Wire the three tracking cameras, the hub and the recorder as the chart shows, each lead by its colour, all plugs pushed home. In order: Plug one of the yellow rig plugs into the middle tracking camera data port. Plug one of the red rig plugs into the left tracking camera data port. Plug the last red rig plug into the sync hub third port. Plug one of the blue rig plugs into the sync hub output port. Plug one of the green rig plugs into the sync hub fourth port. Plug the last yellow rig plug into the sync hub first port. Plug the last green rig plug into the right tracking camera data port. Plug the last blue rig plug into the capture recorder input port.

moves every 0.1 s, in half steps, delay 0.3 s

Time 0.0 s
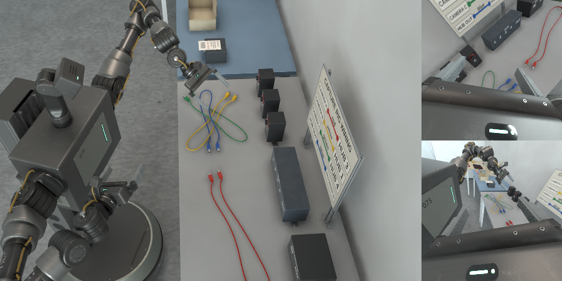C551 R439743424526516595591463481110e376744312 L511773528572555458432541439110e436730614

hold
R500496500 L500496500
R500488500e500488500 L500488500e500488500
R500474500e500474500 L500474500e500474500
R500462500e500462500 L500462500e500462500
R500452500e500456500 L498452501e497454500
R500446500e500452500 L500446500e497450500
R500448500e500452500 L500446500e499450498
R500452500e500454500 L500452500e500452500
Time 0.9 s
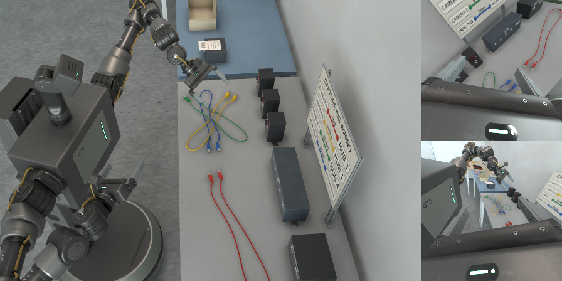C551 R439738424526516595591463481110e377740312 L511768528572555458432541439110e436726614

R500454500e500454500 L500456500e500454500
R500454500e500456500 L500456500e500454500
R500458500e500456500 L500458500e500458500
R500458500e500458500 L500456500e500458500
R500458500e500458500 L500458500e500460500
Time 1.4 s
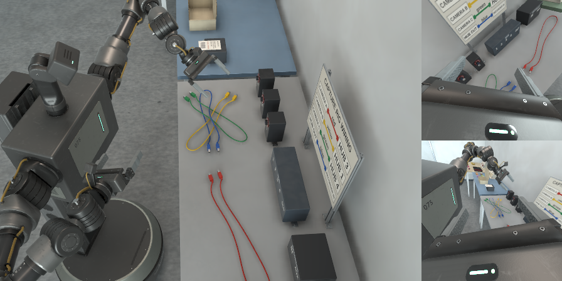C551 R439726424526516595591463481110e377728312 L511755528572555458432541439110e435714613

R500460500e500460500 L500460500e500460500
R500460500e500460500 L500460500e500460500
R500460500e500460500 L500458500e500458500
R500460500e500458500 L500460500e501458502
R499456498e500456500 L500456500e500456500
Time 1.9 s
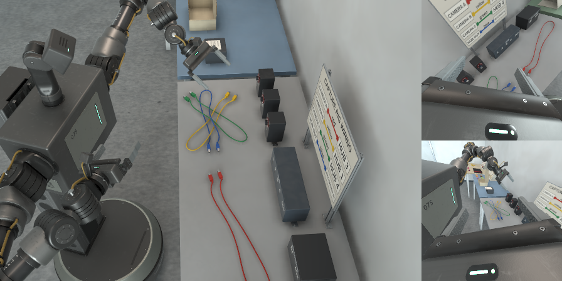C551 R439715424526516595591463481110e377717312 L511745528572555458432541439110e435703613

R499456498e499456498 L500456500e501456502
R500458500e500456500 L500458500e501458502
R498466501e500458500 L497468500e504464502
R498478501e500470500 L500478500e504476502
R500490500 L500490500
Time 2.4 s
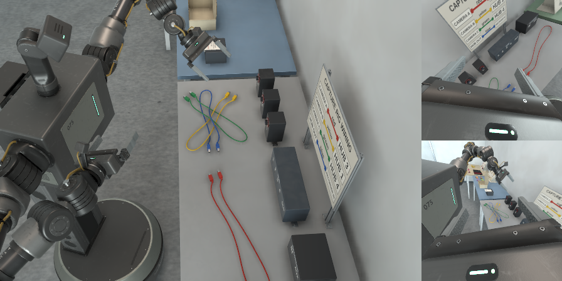C551 R439705424526516595591463481110e376707312 L511734528572555458432541439110e435693613

hold
hold
hold
R505504497500502500460 L500498500500500500460
R511512492500506503460 L500498500500500500460
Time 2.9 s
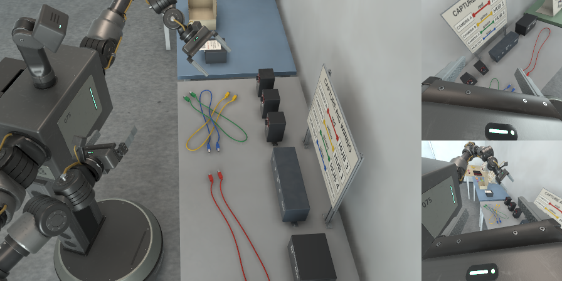C551 R439700424526516595591463481110e376701311 L511730528572555458432541439110e436688614

R522522487499512506460 L500500500500500500460
R531530481500516510460 L500500500500500500460
R540540474499520513460 L500500500500500500460
R550552467498524514461 L500498500500500500460
R561562462497528517500 L500498500500500500465
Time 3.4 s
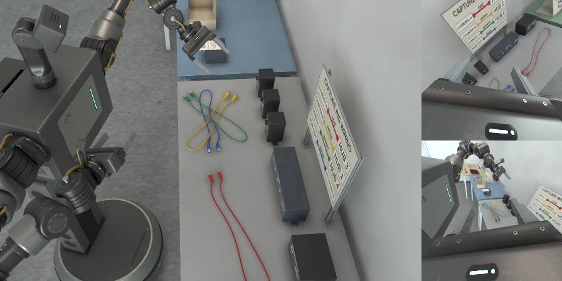C551 R442703422531517593591465476074e376702311 L511730528572555458432541439084e436688614

R568568457497534519500
R570572454497536519500 L500500500
R570572454497536519500e516506501
R570572454497536519500e521500502
R572574452497536519500
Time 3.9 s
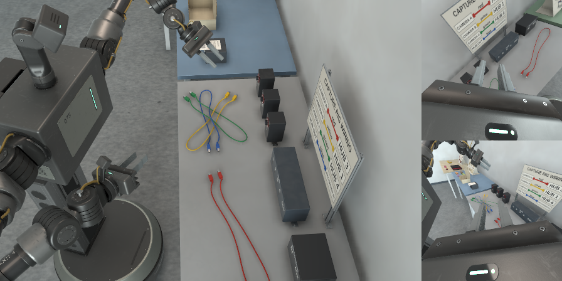C551 R456717414549524584587477456028e376705311 L511730528572555458432541439028e436688614

R567574453497536519500
R563574454497536519500
R555574457497536519500
R547574462498536521500
R536572468498536521500
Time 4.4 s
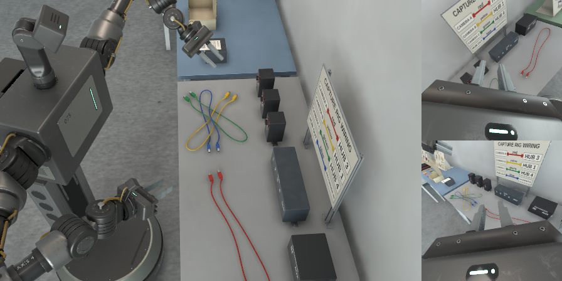C551 R473735402566536566573489432028e382707311 L511730528572555458432541439028e436688614

R525570473497536519500e545492512
R514570478497536519500
R505570482495536521500
R499570484497536519500
R495570486497536519500
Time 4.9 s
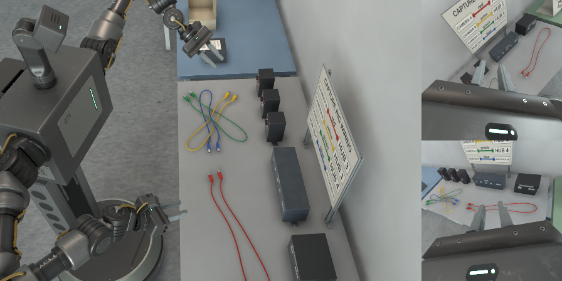C551 R483754394576549543550498414028e392708313 L511730528572555458432541439028e436688614

R494572487498536521500
R494570487496534522500
R494568487495534521500e596464557
R494568487497534519500e601462568
R494562487497534517500e595466573
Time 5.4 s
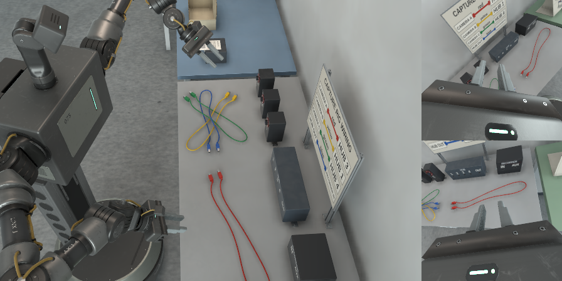C551 R482771390575563519522503402028e407706318 L511730528572555458432541439028e436688614

R494556487497530517500
R493544490498524514500
R494536492498520511500e554500550
R497526495499514508500e537512532
R498518497497510507500e523514518
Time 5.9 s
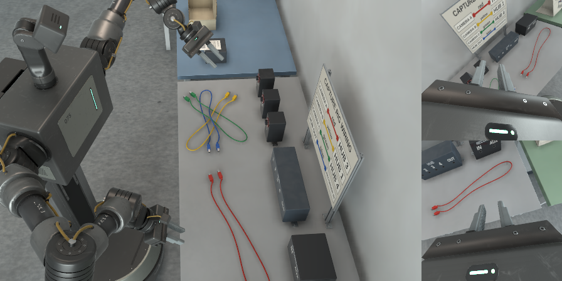C551 R481787387567574498495502400028e428700333 L511730528572555458432541439028e436688614

R499510498e512508511
Re505502504
hold
hold
hold
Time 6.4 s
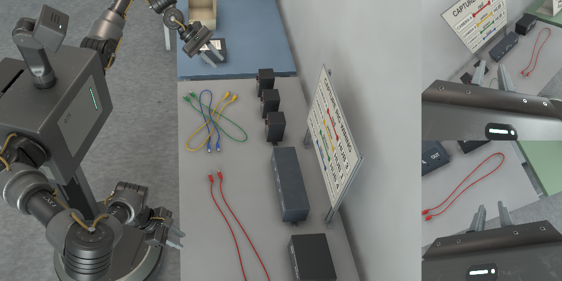C551 R480792386562578491486500401028e436701340 L511730528572555458432541439028e436688614

L501500502
L502504506497496502500
L502510513493492505500
L504518519489488505500e494522509
L506526523486486508500e494532512
L507532527482482510500e493542515
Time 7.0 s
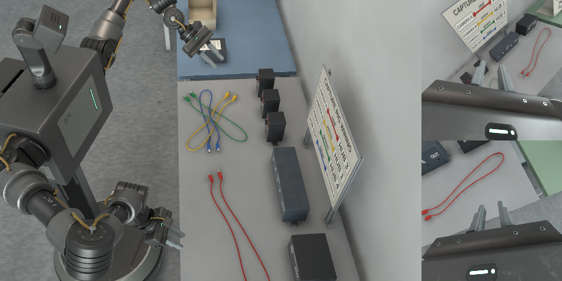C551 R480792386562578491486499401028e437701341 L511730529572555458433540437028e436688614

L507540527480480514500e498550514
L507548524477478516500e502556510
L507558520475476517500e505566511
L505566511474476518500
L503574500472478522500e518576505
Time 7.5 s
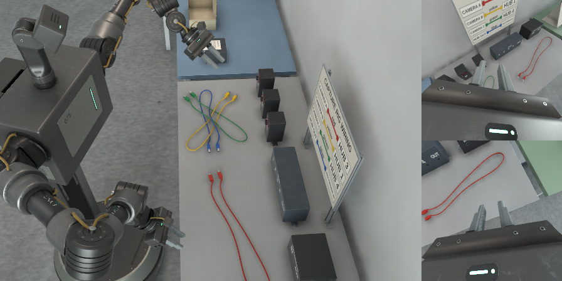C551 R480792386562578491486500401028e437701341 L513738535573556460440524424028e434698617

L500578486471480525500e523584498
L498582470471482525500e537586486
L495588455473484528500e547586480
L494582436475488527500e557580470
L489580422478492528500e565574460
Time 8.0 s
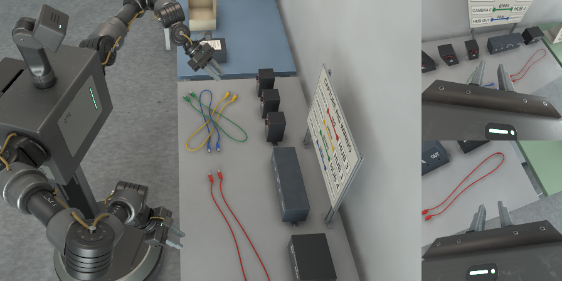C551 R480792386562578491486499401028e437701341 L514755535570560460454494411028e438716618

L483576409482496527500e574564448
L480568402488498525500e584552439
L478560398493502522500e589536428
L475554401498504518500e588524426
L472548407501506516500e584510422
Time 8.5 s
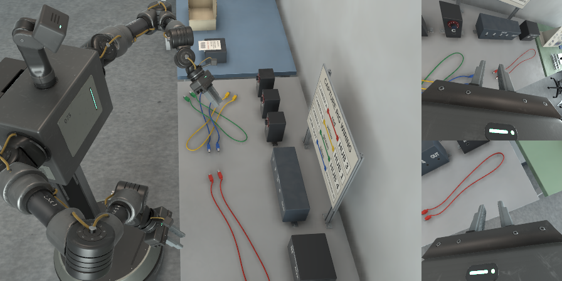C551 R480792386562578491486499401028e437701341 L511775517558566453466468412028e452735610

L473540416506506513500e584494417
L476534427510508508500e579480413
L481528438514508502500e573468412
L486524451517506500500e569458413
L492518464519506496500e560448414
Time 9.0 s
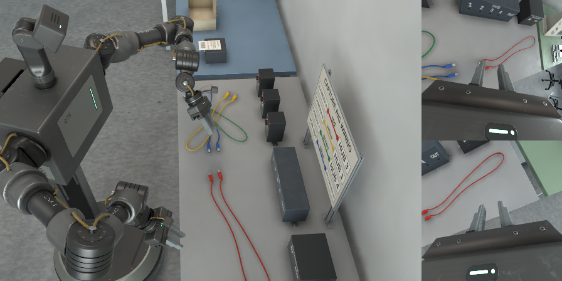C551 R480792386562578491486499401028e437701341 L505788494547574452467464413028e473740591

L498514477520506493500e547446421
L505510487519504489500e540446428
L511504495519502489500e536442433
L514500500518502487500e526442436
L516496506518502487500e523450445
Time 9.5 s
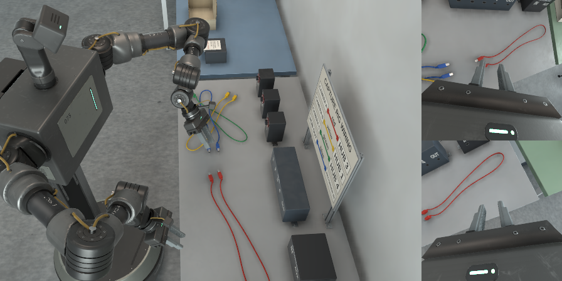C551 R480792386562578491486499401028e437701341 L503793484546579461462478410028e489730571

L517494507514500488500e515454455
L516494509512500489500e511460460
L513494508509500491500e508466470
L509496506508500494500
L507496503
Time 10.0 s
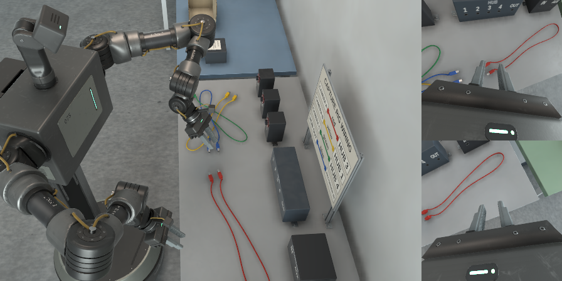C551 R480792386562578491486499401028e437701341 L507793485554579471459494409028e495717557

L503498500502500499500
hold
hold
hold
hold
B500500502
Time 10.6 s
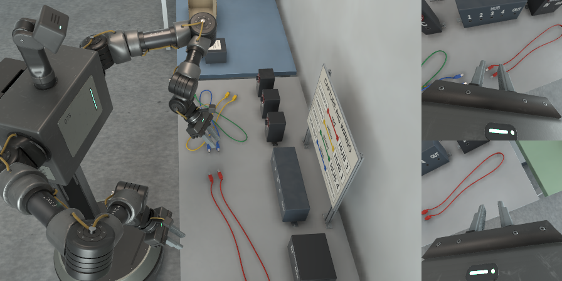C551 R480792386562578491486499401028e437701341 L509792486557578474459500409028e496712552

B500500508
B500500517
B500500526
L501500504 B500500534
R501498502 B500500542
R501498502 L500500503 B500500548
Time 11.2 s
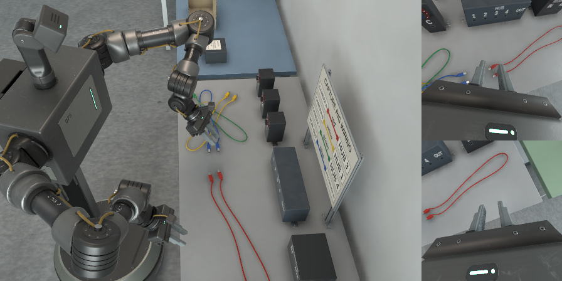C551 R483792390563578493489500401028e440701342 L508792490558578477462500407028e494712555

B500500555
R500500503 L498500501 B500500562
B500500567
L498500504 B500500570
B500500574
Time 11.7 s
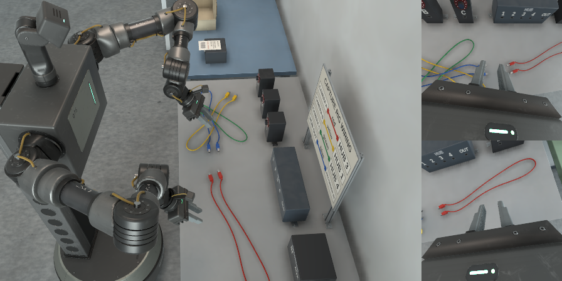C551 R496792411563578504507500400028e460701355 L503792515561578487479500402028e479713575

B500500578
R500500500 B500500581
B500500582
B500500582
B500500582
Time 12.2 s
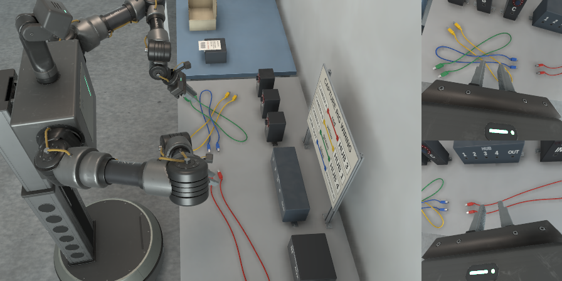C551 R508792449559578521535500406028e488701385 L485792550563578505507500400028e447713601

B500500580
R499498498 B500500580
B500500576
B500500572
B500500567
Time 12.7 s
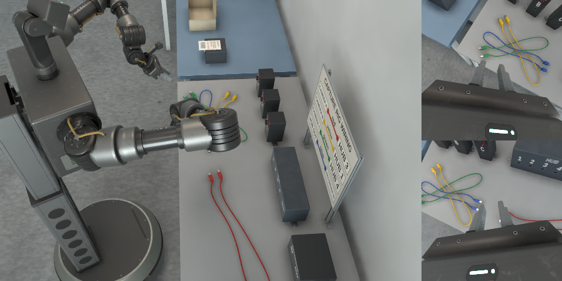C551 R508792492550578539562500421028e509701426 L456792582558578524538500407028e403713618

R500500497 B500500563
B500500556
B500500550
L502500499 B500500544
B500500536
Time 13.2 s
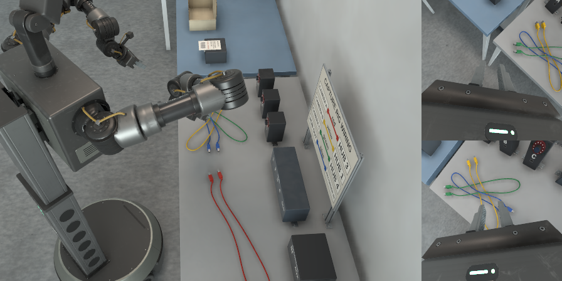C551 R498792527538578550580499440028e516701464 L424792600550578538560500420028e363713622

R500500497 B500500528
L503498498 B500500519
B500500511
R503500498 B502500504
L502500499 B512500500
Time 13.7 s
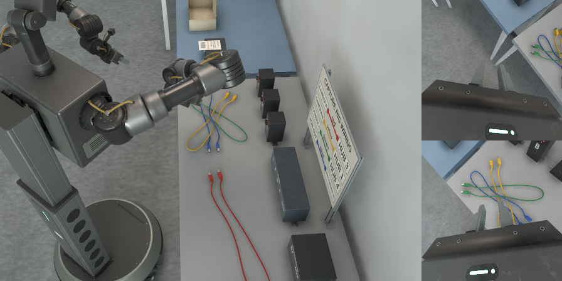C551 R489792545531578555587499452028e516701487 L406792607544578544571500429028e340713619

B527500499
B542500500
B551500501
B555500501
B554500501
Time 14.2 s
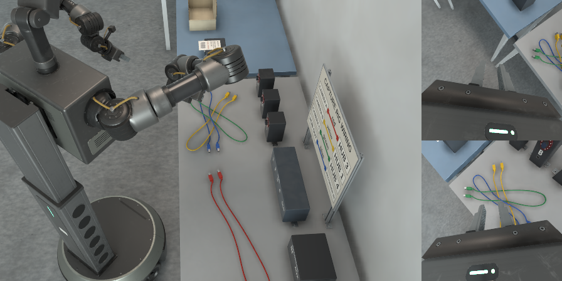C551 R492791551531577556588499453028e519701494 L408791612544577546572500430028e341712623

B546500501
B534500501
B519500501
B506500497
B500500488
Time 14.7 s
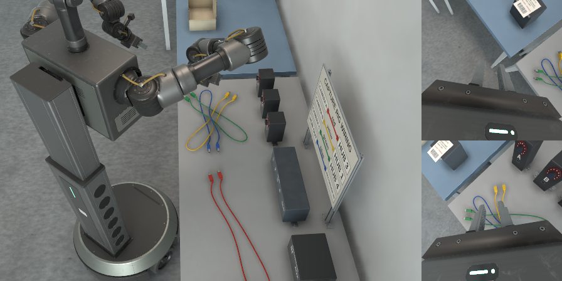C551 R509792575530578555588500453028e535701517 L425792636543578545572500430028e357713645

B499500474
R502500496 L503500498 B500500460
L508502501 B500500449
B500500439
B500500433
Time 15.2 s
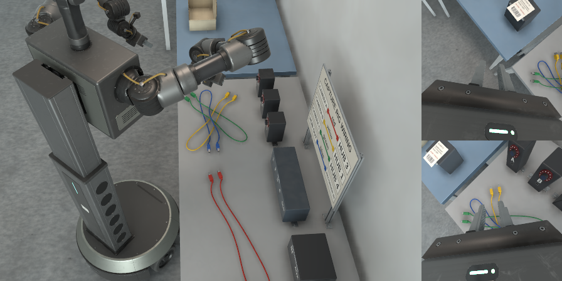C551 R513791570533577554586499448028e539701515 L433791636546578543568500427028e365713650

R497496495 B500500428
R499498496 L500498497 B500500426
B500500426
B500500429
B500500436
